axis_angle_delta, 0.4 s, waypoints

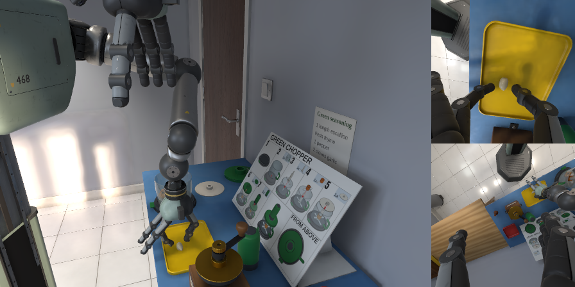R 441 -202 1379, 0 0 -100, 0 100 0, 126, tips 0 -75 145, 23 74 147, 0 74 147, -23 74 147. L 410 50 897, 0 0 -100, 88 48 0, 29, tips 0 24 145, 23 -103 129, 0 -23 146, -23 -102 129. Base. Camera 584 -583 1436, -9 93 -35, 100 10 -1

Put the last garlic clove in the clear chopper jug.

right position: 0.0 0.0 0.0
left position: 0.0 0.0 -1.6; rotation: -0.50 -0.02 -0.87 0.6; gripper: 2.9; thumb: 0.0 0.0 0.0; index: 0.0 0.0 0.0; middle: 0.0 0.0 0.0; ring: 0.0 0.1 0.1
base: 0.0 0.0 0.0
